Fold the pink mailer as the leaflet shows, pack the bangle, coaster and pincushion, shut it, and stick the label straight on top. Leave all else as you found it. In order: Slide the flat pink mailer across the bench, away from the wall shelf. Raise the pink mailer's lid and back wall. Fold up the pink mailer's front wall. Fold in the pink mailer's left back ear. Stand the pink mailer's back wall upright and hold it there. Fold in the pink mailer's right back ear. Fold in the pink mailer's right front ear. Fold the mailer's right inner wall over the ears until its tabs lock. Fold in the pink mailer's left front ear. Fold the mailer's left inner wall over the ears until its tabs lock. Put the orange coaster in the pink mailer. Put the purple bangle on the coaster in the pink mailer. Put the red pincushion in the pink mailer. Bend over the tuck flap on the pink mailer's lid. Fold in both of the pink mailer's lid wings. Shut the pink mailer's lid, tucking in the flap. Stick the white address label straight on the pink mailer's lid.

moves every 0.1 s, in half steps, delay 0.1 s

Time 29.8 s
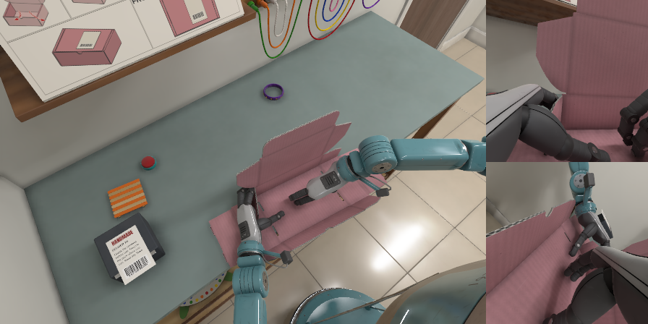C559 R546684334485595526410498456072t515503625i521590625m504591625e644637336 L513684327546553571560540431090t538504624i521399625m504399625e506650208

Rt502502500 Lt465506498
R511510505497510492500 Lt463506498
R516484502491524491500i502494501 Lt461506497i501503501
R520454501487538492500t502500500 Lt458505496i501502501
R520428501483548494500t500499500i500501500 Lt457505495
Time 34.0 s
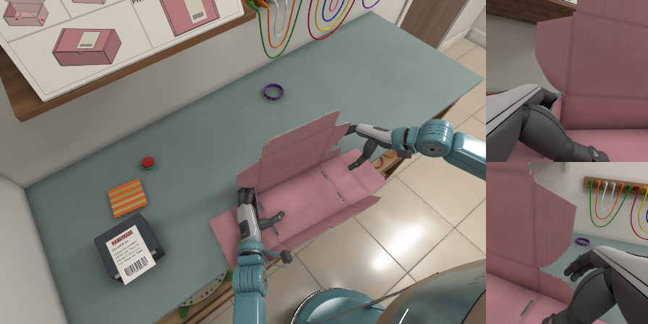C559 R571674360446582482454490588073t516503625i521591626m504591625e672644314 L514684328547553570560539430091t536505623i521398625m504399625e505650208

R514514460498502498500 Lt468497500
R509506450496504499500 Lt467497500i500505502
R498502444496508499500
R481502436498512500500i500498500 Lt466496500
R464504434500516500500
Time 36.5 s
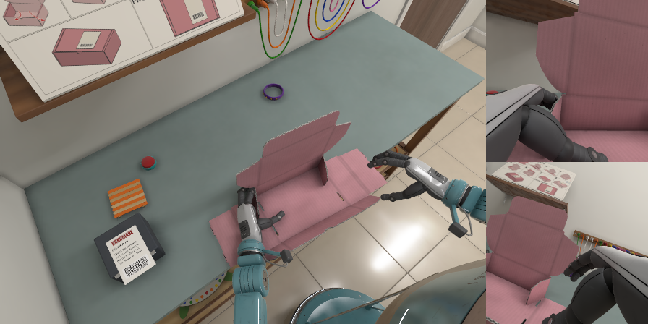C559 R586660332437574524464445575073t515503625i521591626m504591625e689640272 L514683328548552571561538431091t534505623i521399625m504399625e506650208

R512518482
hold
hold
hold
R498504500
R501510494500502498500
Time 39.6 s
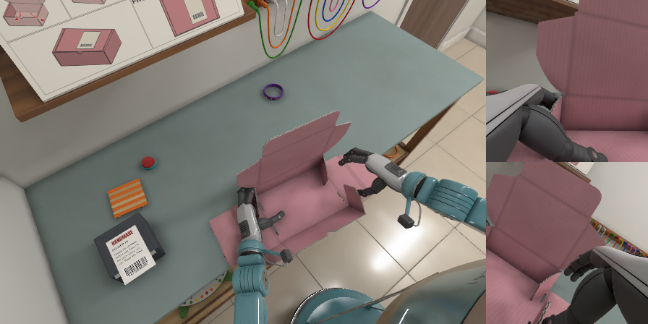C559 R573667339461589525455459579073t516503624i521591626m504591625e670653286 L514683328548552571561538430091t533505624i521399625m504399625e506650208

R576524483531488463500 Lt462494498
R582528478534488459500
R582530478536488458500
R574532477539488460500
R558536480541492462500e529470451
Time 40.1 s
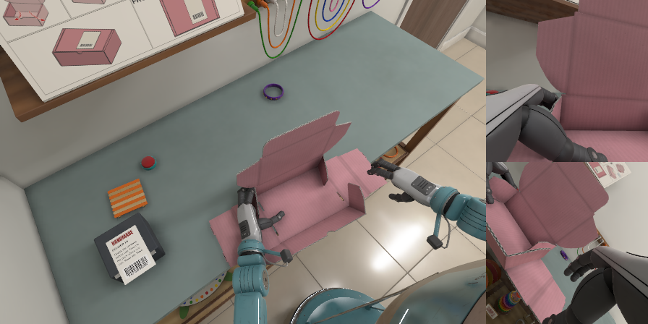C559 R594672335486587547435456562073t515503625i521591626m504591625e688641281 L514683328548552570561538430091t533505623i521399625m504399625e506650208

R543544478544496465500e508486444 Li501506502
R533548477546498467500e492498445
R531550477548498467500e486504456
R528552482550498467500e482510474
R525556488550496467500e479518493 Li502509502
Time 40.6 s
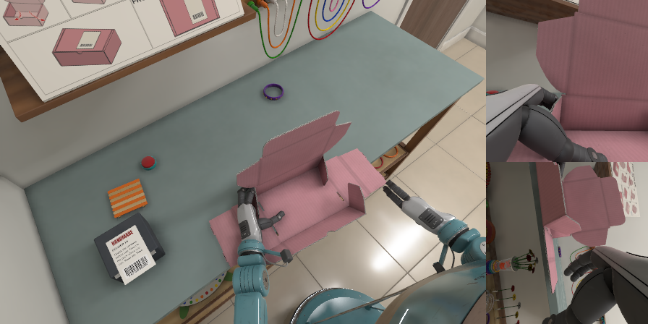C559 R607682330507563577419459541073t515503625i521591626m504591625e691637268 L514683328548552571561538431093t533505623i521397625m504399625e506651208

R516558500546494467500e471528510
R509560509542492470500 Li502509502
R504552514535492475500
R502540512525494480500
R501522508513498490500
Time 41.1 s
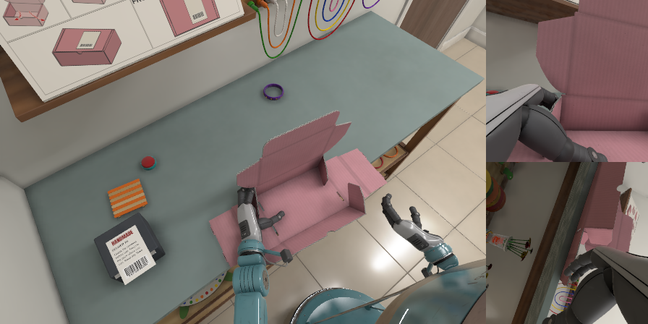C559 R612695330514524596407470522073t515503625i521591626m504591625e684644271 L514683328548552571561538431091t533506624i521400626m504399625e506650208

hold
hold
hold
hold
R498502502500500498500
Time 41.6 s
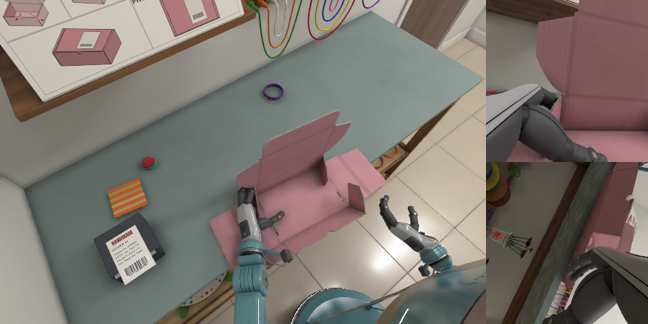C559 R612698331514518597406473519073t515503625i521591626m504591625e682646272 L514683328548552571561538431091t533505623i521399626m504399625e506650208

Li502506501
hold
hold
R492504517t500502500i500499500m500499500
R486504530t500506500i500496500m500498500
R481502537t500501500i500499500m500499500 Li503505502
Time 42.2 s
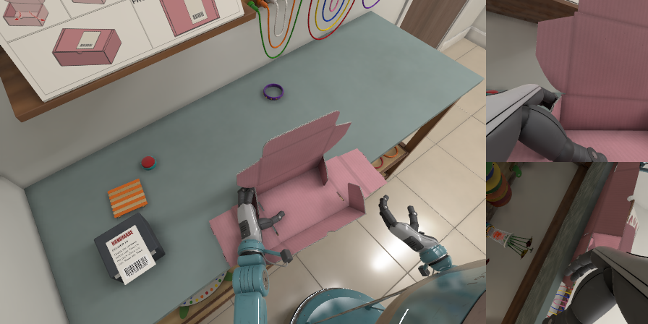C559 R611698332515518597405473519072t515503625i521590625m504591625e681646272 L514683328548553570561538430090t533505623i521400625m504399625e506650208

R481500535t500499500
R483494535496500503500 Li502505502
R484488531493498507500i500501500
R489470522484494514500
R492454511475492524500 Li502508502
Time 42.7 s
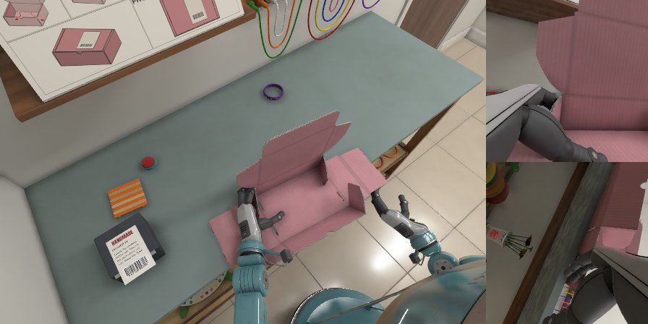C559 R607697340514520597406472519070t515504625i521589626m504590625e679648276 L514683328548552571561538431092t533505623i522397625m504399625e506650208

R495442507466490531500
R492436503461490536500
R481440497459494540500 Li502508502
R471450492460498542500m499501500
R464456489458500544500 Li501508502
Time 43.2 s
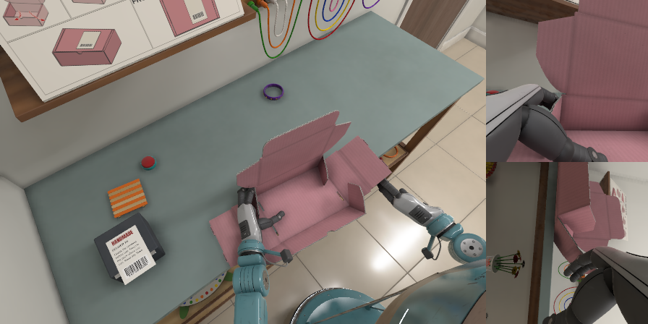C559 R604684340497549587415453523070t515504625i521590626m505589625e691639279 L514683328548552571561538431092t533505623i521398625m504399625e506650208

R464460487456502545500
R463468485456502545500
R463476485456500545500
R465482485456498545500m500502499 Lt462494498
R465486485456498543500m500501500
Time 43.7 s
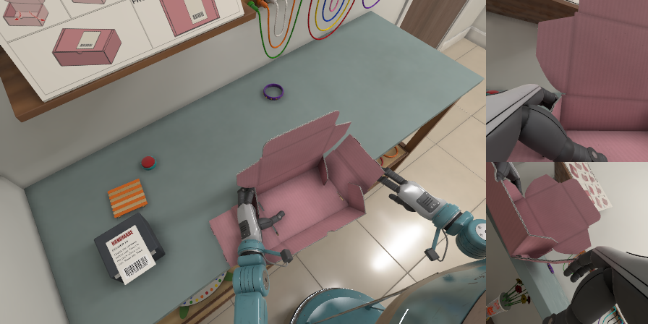C559 R594675335472573563438436546070t515504625i521589626m504590625e692638278 L514683328548552571561538431092t533505624i521399625m504399625e506651208

R463494485453498535500m501500500
R462500487447498526500i500501500e494506543
R460508488442498516500e490506572 Li502508502
R460514488441498509500
R465516485449504511500
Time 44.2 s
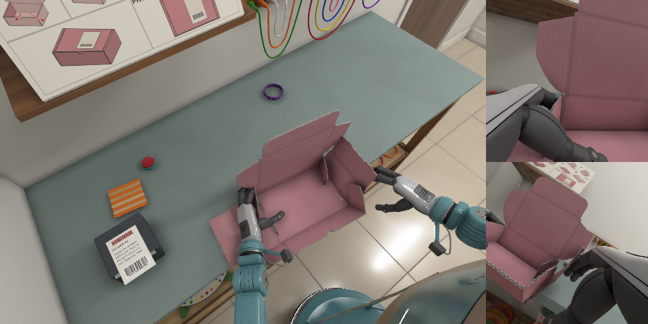C559 R584673329449582527455448573071t515504625i521590626m504590625e691639286 L514683328548552571561538431092t533505624i521399625m504399625e506650208

R471514484462512520500
R478510485474528528500
R482506486484538531500
R484498490500532528500i502500500
R487490496517520520500i502499500e451508386
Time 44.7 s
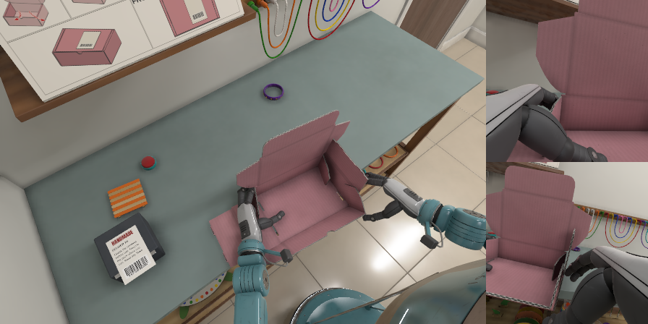C559 R577676325435575512478467592072t515504625i520591625m505590625e683645276 L514683328548552571561538431092t533505624i521399625m504399625e506650208

R488480500532510512500e454498404
R488476502541502504500i503499500e458494421
R486476502544498500500i503499500e477498467
R482480505550492497500e512510541
R477478509556484494500i502499500
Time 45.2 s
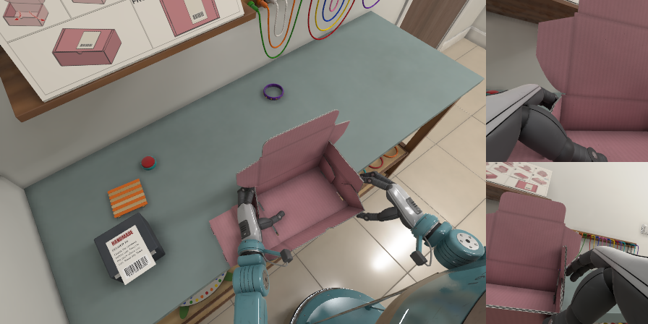C559 R574670325430562536491442581072t515503624i521590625m505590625e673646255 L514683328548552571561538431092t533505623i521399625m504399625e506650208

R473484512551478487500 Li503507502
R474492514539476478500i501499500
R479500509521482477500t500503500
R485504506507488481500
R488506504499490482500t500504500 Li502509502
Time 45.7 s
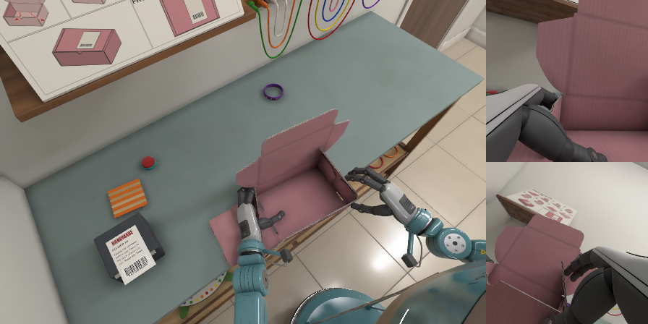C559 R569666328430555546472420553073t516501624i522589625m505590625e676648269 L514683328548552571561538431092t533506623i521398625m504399625e506650208

R489502508500492486500t500504500e472504458
R491502507500492486500i500500501e500504512 Li502509502
R489502506500490484500e524504567
R488506504499490482500t499506501
R483508507494490471500i500499500
